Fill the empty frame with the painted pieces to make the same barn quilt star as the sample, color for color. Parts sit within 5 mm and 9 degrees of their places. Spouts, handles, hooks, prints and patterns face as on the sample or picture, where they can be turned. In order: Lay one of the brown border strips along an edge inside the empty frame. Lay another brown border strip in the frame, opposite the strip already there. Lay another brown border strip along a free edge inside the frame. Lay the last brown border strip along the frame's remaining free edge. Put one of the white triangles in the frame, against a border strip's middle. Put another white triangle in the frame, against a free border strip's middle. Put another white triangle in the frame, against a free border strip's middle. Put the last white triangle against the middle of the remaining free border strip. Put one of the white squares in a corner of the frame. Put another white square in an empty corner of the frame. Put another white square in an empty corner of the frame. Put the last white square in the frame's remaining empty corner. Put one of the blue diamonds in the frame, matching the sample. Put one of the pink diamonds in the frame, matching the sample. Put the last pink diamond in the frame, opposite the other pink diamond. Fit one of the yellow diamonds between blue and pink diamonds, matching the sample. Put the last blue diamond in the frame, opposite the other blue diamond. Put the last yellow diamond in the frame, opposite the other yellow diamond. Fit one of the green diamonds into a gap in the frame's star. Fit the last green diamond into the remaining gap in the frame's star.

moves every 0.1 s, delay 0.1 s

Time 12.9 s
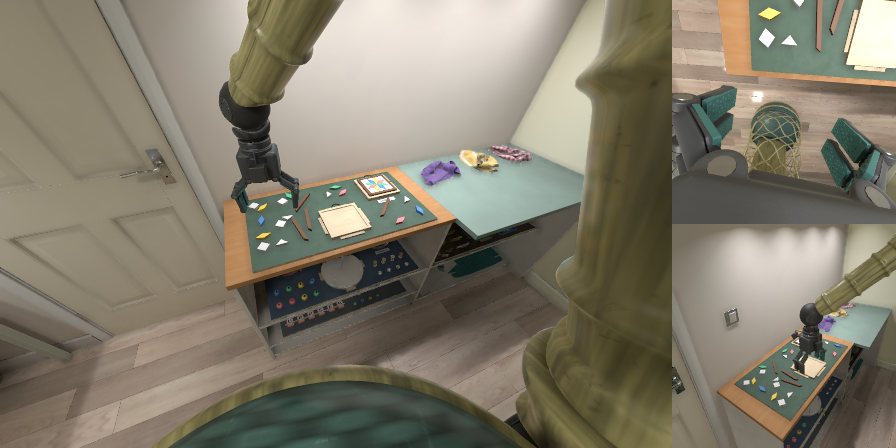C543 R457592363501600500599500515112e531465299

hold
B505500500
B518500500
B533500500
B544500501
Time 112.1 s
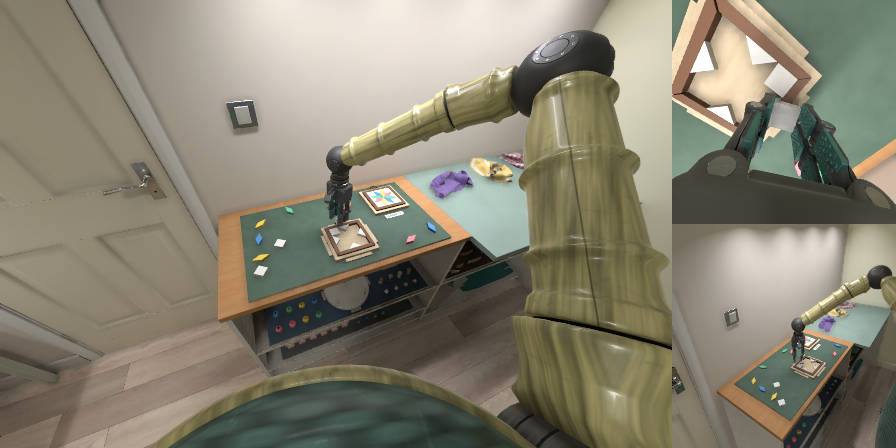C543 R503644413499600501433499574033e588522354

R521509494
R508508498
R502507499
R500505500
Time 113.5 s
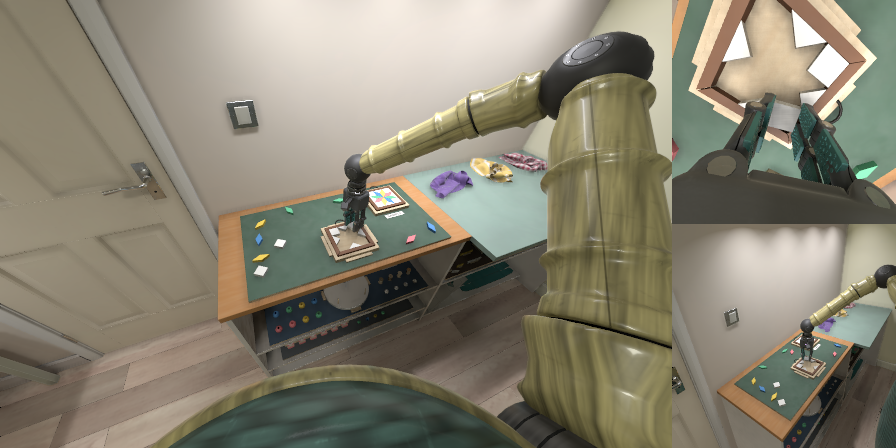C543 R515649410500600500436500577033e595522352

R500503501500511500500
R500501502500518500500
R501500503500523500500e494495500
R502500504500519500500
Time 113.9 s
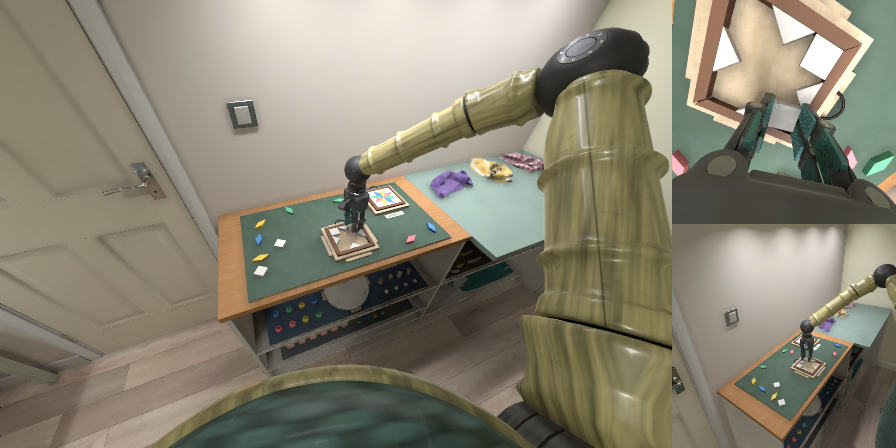C543 R515651410500600500452500588033e593521352

R502501505500509500500
R502501504
hold
R500500500500500500510
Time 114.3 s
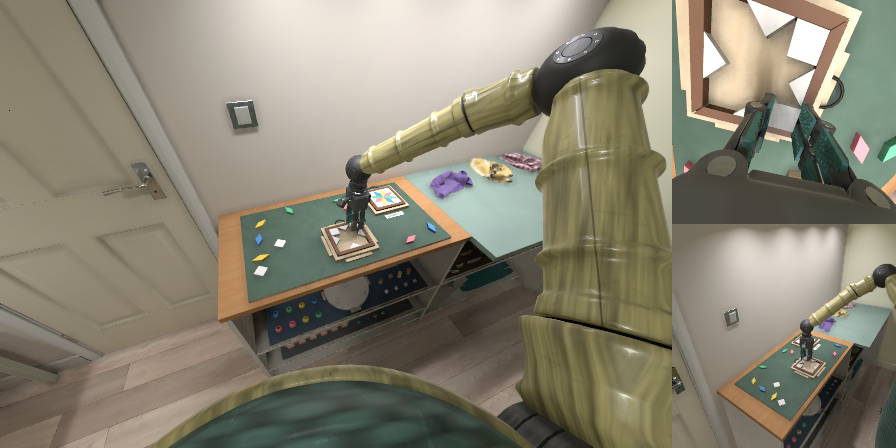C543 R516651412500600500464500593033e592521353

R500500499500500500506
hold
hold
R499499500
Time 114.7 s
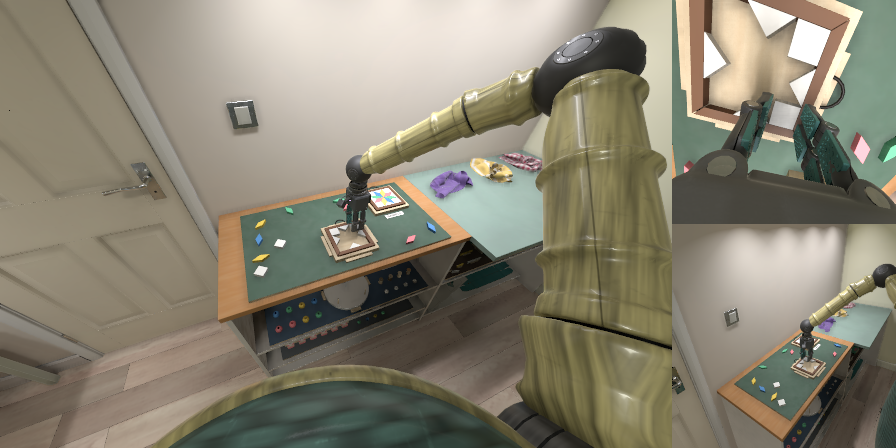C543 R516651412500600500464500593039e592521353

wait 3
R500496500500500500507
R499492499500501500500
R493489498500502500500
R484489495500504500500
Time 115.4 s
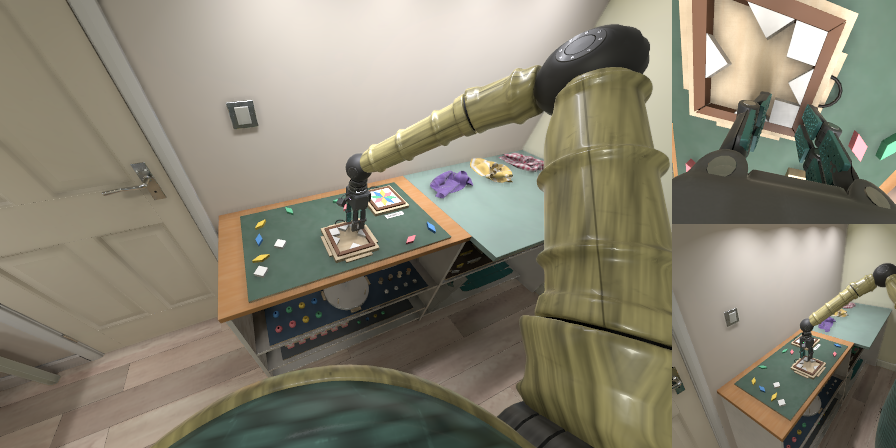C543 R515650412500600500465500594047e592520352

R468491491500507500500
R453495487500511500500e462491506
R441498484500514500500e452491507
R435499482500516500500e444491506
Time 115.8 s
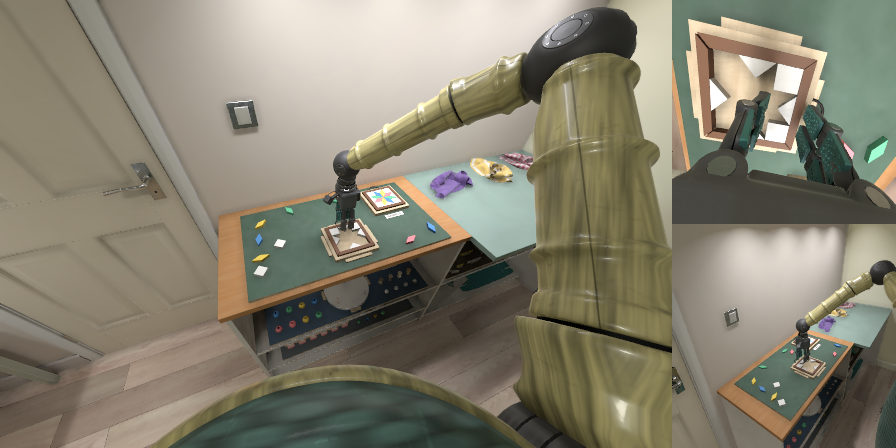C543 R503646408500600500475500597046e582516353

R434499481500516500500e441492504
R433499480500516500500e441494502
R434499481500516500500e441495499
R436500482500516501500e442497497
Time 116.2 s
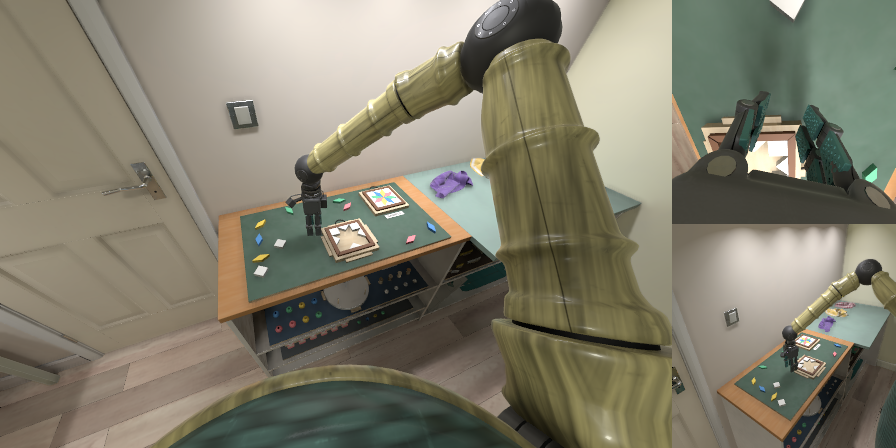C543 R474646400500600500499500600046e556512355

R444502484500513501500e450500496
R455503487500511500500e459502496
R472506492501507500500e474504498
R486507496501503501500e487504500
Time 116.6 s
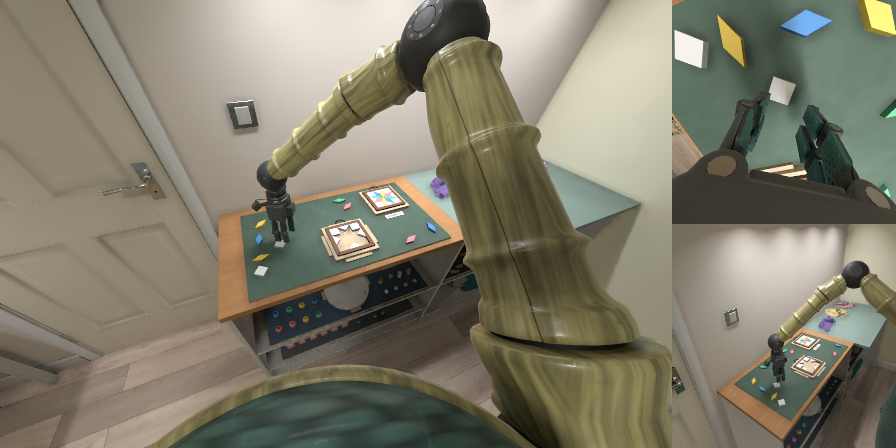C543 R450647393501600500520500598046e534512353

R495507498500501501500
R499505499
R500503500
hold
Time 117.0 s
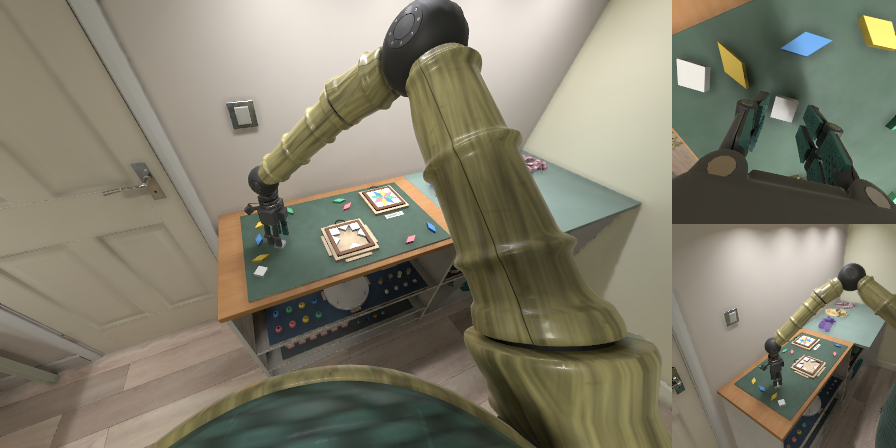C543 R445650391500600500523500597046e529514353

hold
hold
hold
R500504500
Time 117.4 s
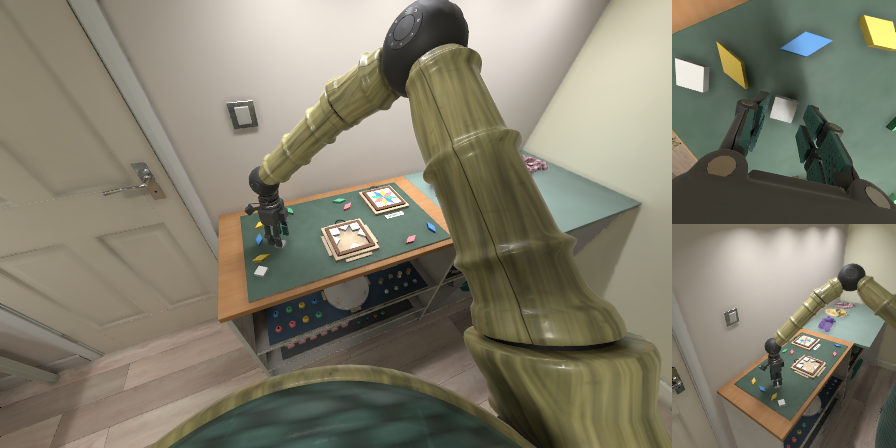C543 R446650391500600500523500597046e530514353

R500508500
R500511500
R500511500
R500509500
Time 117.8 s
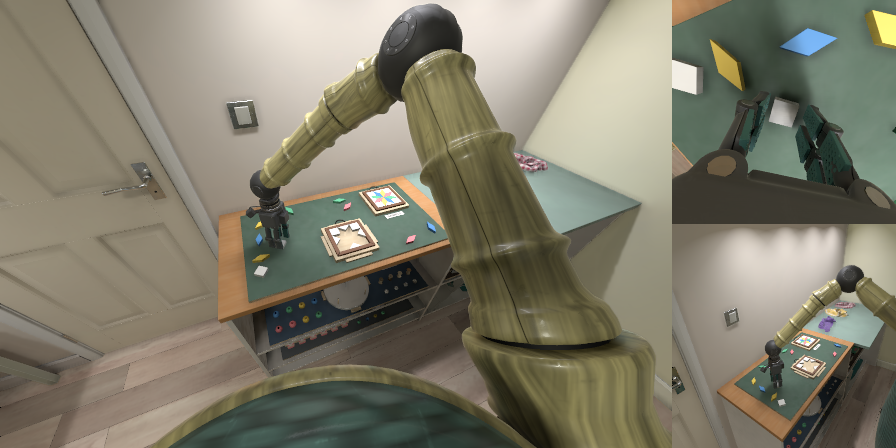C543 R446654391500600500523500597046e528515354

R500506500
hold
hold
R500500500500500500483
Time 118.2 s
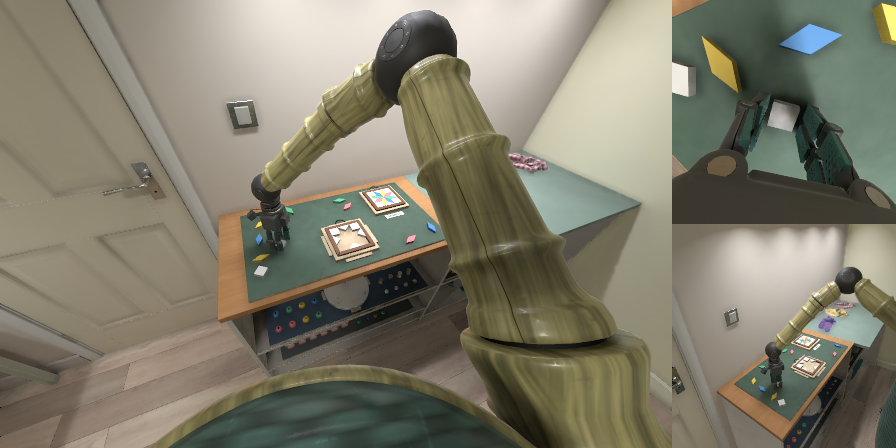C543 R446656392500600500523500597046e527517355

hold
hold
hold
hold
R500500499500500500495
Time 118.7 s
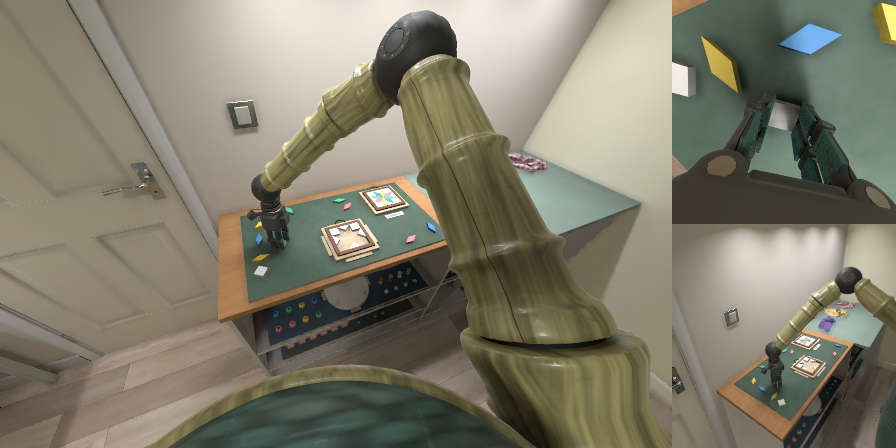C543 R446656392500600500523500597033e528517355

hold
hold
hold
R500494500
R500488500
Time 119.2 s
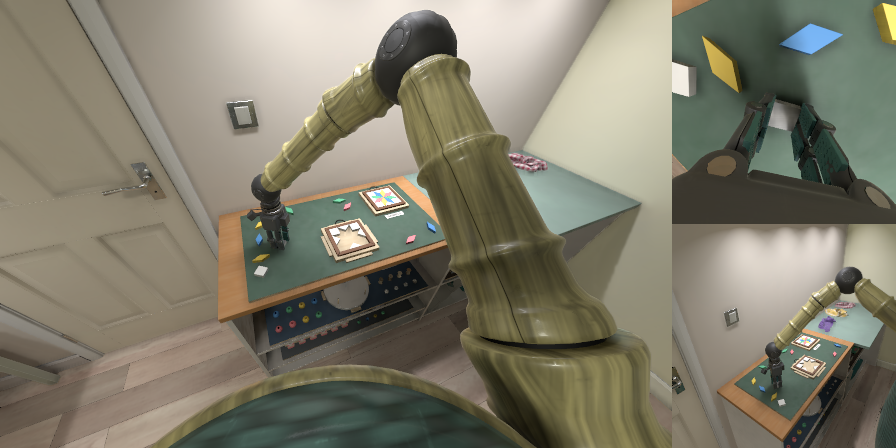C543 R446656391500600500523500597033e527517355

R501481500
R504478500500499500500
R516479499500495500500e522488497
R530485496500491500500e533489498
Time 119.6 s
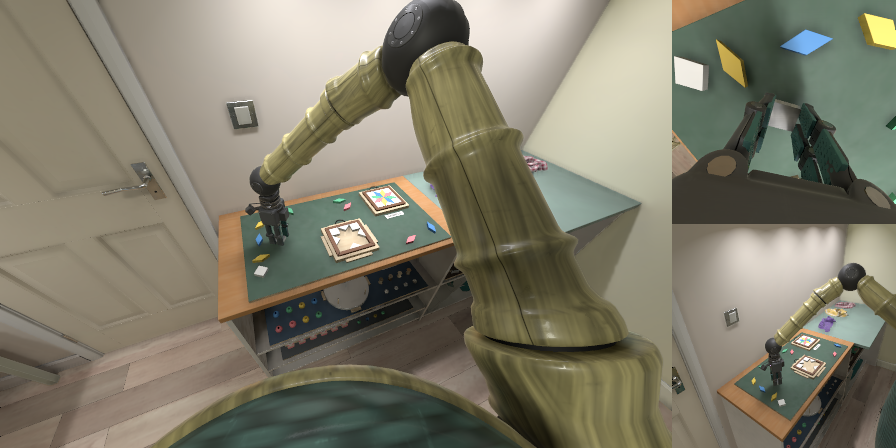C543 R446650392500600500523500597033e530513353

R546492495500487500500e545490499
R557497494499483500500
R564500493499481500500
R567500493500481499500
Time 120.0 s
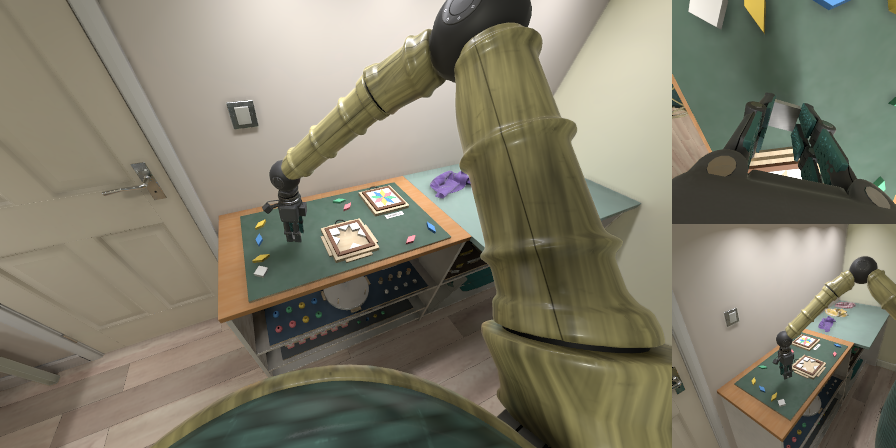C543 R465644390499600500503500600033e549508352

R565500492500481499500e561498492
R561501493500482499500e560503492
R550504495499485499500
R536506496499489499500
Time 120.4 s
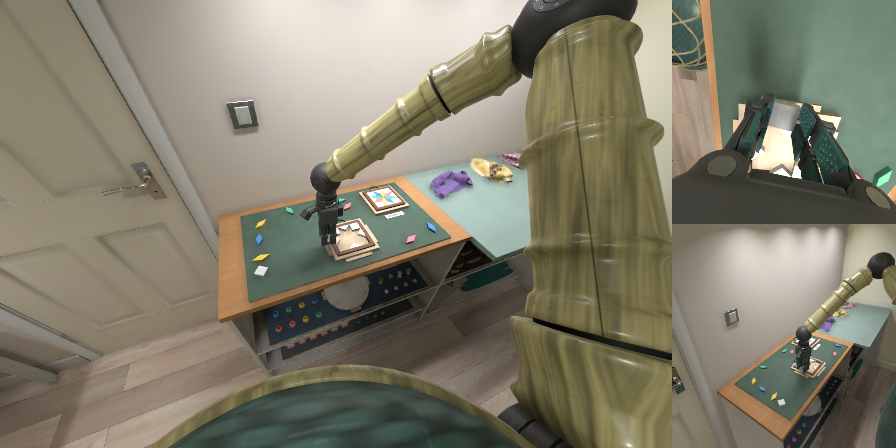C543 R493644387499600501475499597033e576507349

R519508498500494499500
R507508499500498499500
R502507500
R500505500
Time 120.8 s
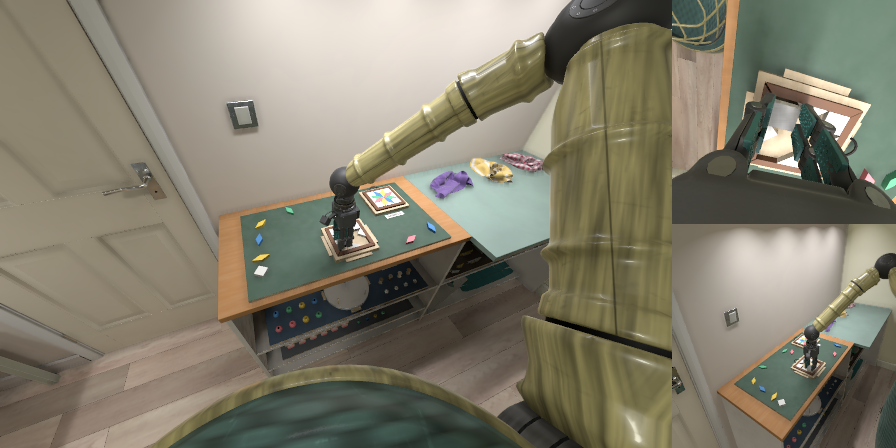C543 R504648386500600500465500594033e584508348

hold
hold
hold
R500500500
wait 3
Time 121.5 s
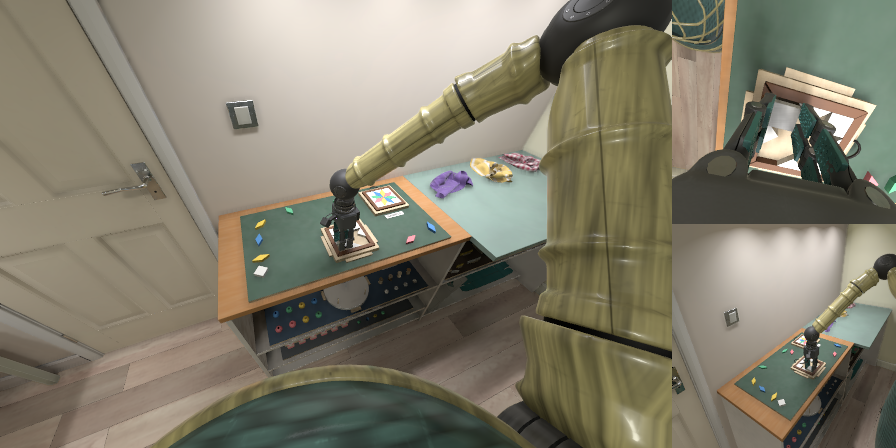C543 R504649386500600500465500594033e584509348

R500500500
R501501499
R501503499
R500503500
R500503500
R500503500
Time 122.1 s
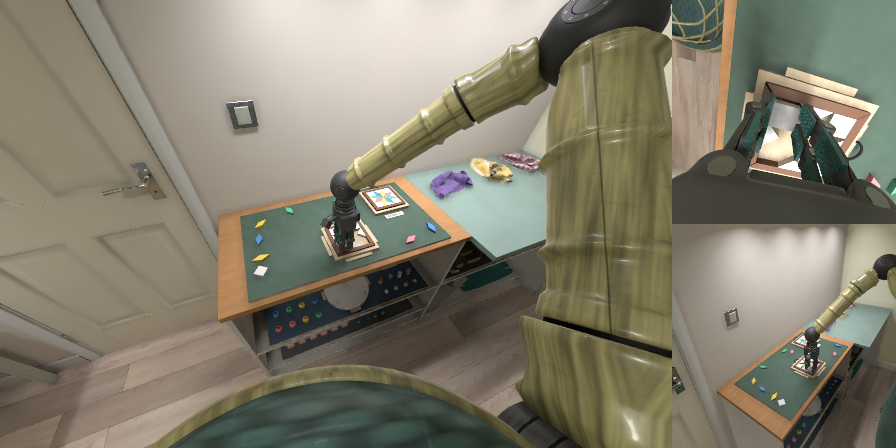C543 R504650386500600500465500594033e583509348

R499502499
R499501497
R499501497
R499500498
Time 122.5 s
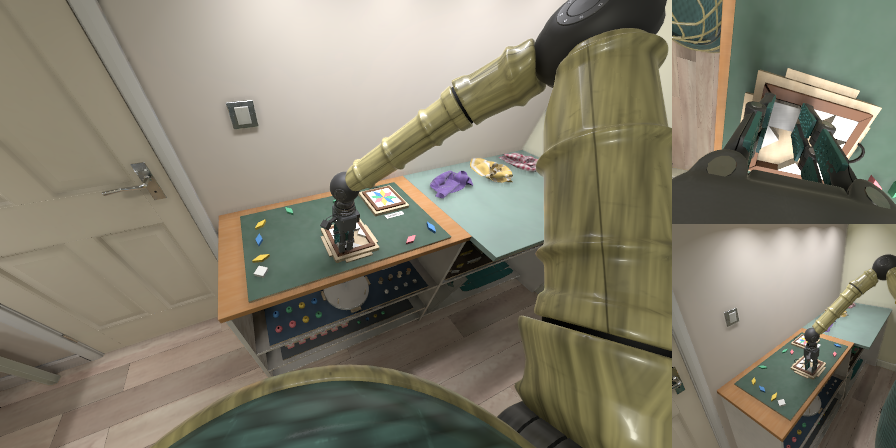C543 R504651385500600500465500594033e583510349

R499500499500500500510
R500500500500500500506
hold
hold
hold
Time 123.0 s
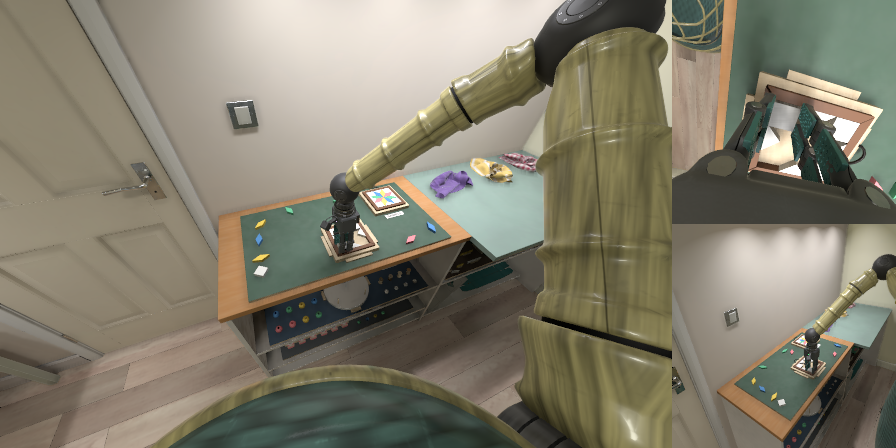C543 R504651385500600500465500594033e583509349

hold
hold
hold
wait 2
R499496500500500500507
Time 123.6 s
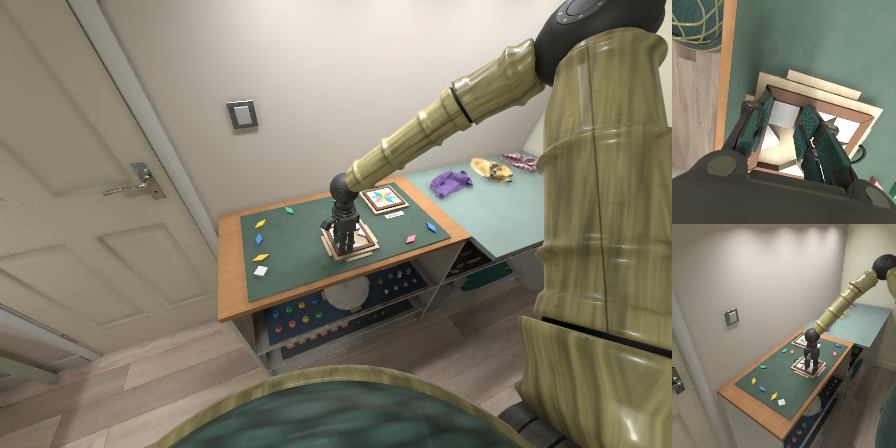C543 R504651385500600500465500594039e583509349

R498492499
R493488497500501500500
R485488494500503500500e493493497
R469491489500508500500e476492500
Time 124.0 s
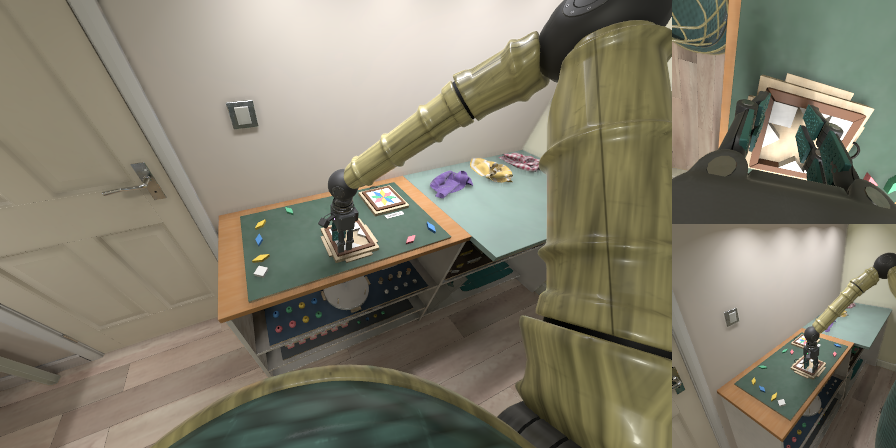C543 R502647384500600500466500594046e582508347

R454496485500512500500e458490503
R442498481500514500500e444490503
R437499478500516500500e438491501
R436499478500517500500e436493498
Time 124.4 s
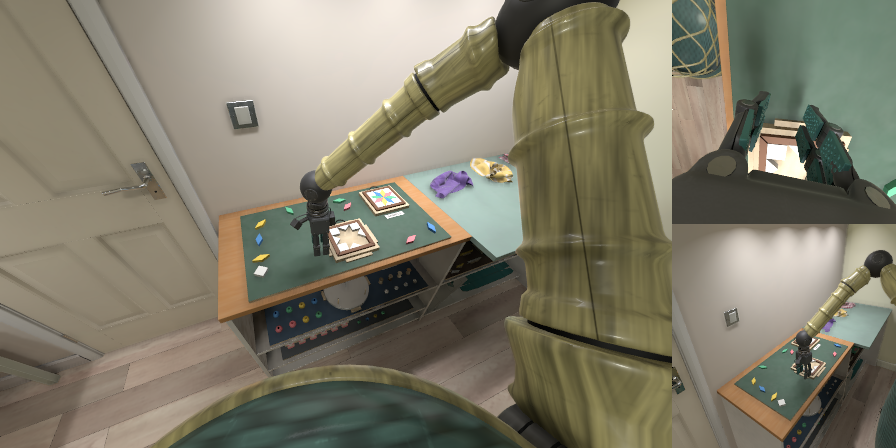C543 R481646377500600500484500599046e566504348

R435499478500516501500e436495495
R434500477500516501500e437497492
R437500478500516501500e440499490
R445501481500514501500e449501490
